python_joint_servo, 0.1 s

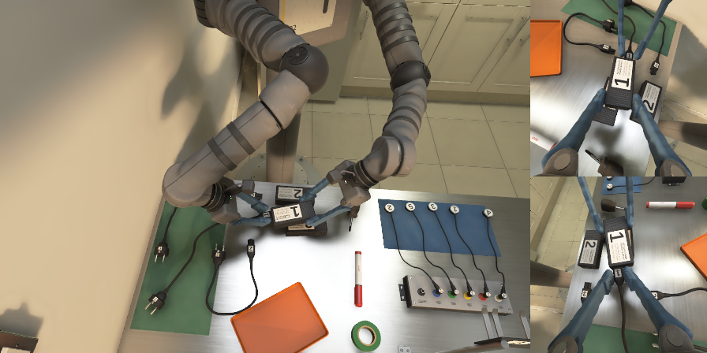R joints 95 -15 114 98 -30 -131 71, 516 -322 66, 16 62 -77, 96 -26 -1, 19. L joints 63 -4 -57 60 -130 94 -79, 556 -205 72, -15 -60 -78, -97 23 1, 49. Camera 854 -462 814, -50 22 -84, 41 91 0
right.servo_j([1.666, -0.255, 1.984, 1.707, -0.521, -2.293, 1.235])
right.gripper.move(0.019)
left.servo_j([1.095, -0.074, -0.993, 1.056, -2.265, 1.645, -1.382])
left.gripper.move(0.049)

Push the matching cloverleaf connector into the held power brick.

right.servo_j([1.667, -0.256, 2.002, 1.699, -0.514, -2.301, 1.235])
right.gripper.move(0.001)
left.servo_j([1.084, -0.092, -0.992, 1.062, -2.273, 1.623, -1.356])
left.gripper.move(0.039)
